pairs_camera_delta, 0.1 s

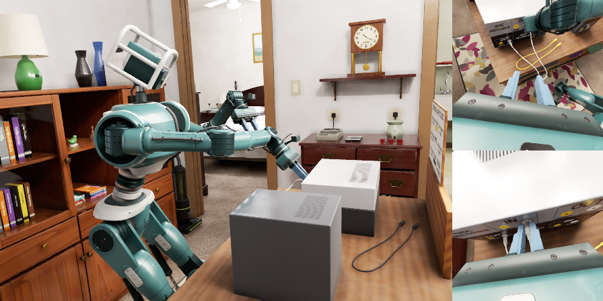R 295 101 1285, 66 73 -14, -42 22 -88, 11. L 118 -77 1501, 38 80 -46, -87 14 -47, 33. Base. Camera 494, -6 -98 -20

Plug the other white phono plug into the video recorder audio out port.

R: position x=-1 y=-1 z=+0 rotation rx=+0.0 ry=+0.0 rz=+0.1 grip=+22 | L: position x=+0 y=+0 z=+0 | base forward=+0 left=+0 turn_left=+0.0
